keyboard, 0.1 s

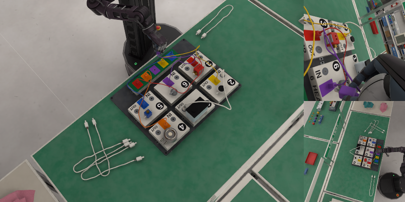R -37 1287 894, -13 93 -33, 92 -1 -40, 5, tips 13 27 104, 13 51 105, 6 38 52, -8 35 47, -18 35 43. Base. Camera 1486, -5 90 44, 100 5 0

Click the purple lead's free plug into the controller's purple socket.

> a3 k2 q5 x5
